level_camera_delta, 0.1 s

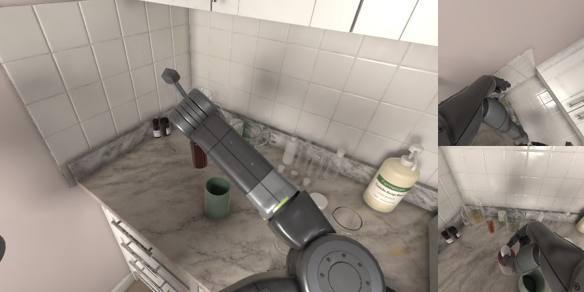R -40 359 505, -38 83 41, 73 0 68, 6, tips 15 32 124, 18 62 126, 7 45 63, -10 43 56, -22 42 51. L -452 217 376, 89 -7 45, 45 -3 -89, 96, tips 15 12 123, 21 -106 124, 4 -106 125, -13 -107 122, -28 -104 102. Camera 1516, 2 62 78, 100 -3 0

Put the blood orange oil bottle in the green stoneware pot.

R535495459499498500494t503520493i501479492r499499500l501499501 L500500500500500500500
